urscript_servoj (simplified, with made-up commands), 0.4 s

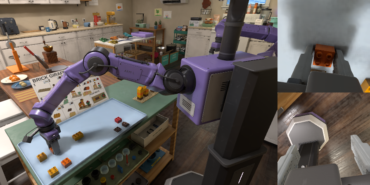R joints 155 70 51 129 79 119 -167, 355 -260 291, 0 0 -100, 0 -100 0, 94. L joints 149 60 -56 70 15 -53 -118, 218 759 20, 0 0 -100, -85 -53 0, 39. Torso joints 688. Base. Camera -465 564 618, 84 -29 -46, -34 -94 -2
right: servoj([2.7055, 1.2216, 0.8988, 2.2507, 1.3845, 2.0845, -2.9142])
right: rq_move(0)
left: servoj([2.5955, 1.0430, -0.9768, 1.2183, 0.2660, -0.9311, -2.0672])
left: rq_move(151)
set_torso([0.688])
set_base([0.000, 0.000, 0.0000])

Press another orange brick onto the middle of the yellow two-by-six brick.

left: rq_move(167)
set_base([0.000, 0.000, -0.0003])
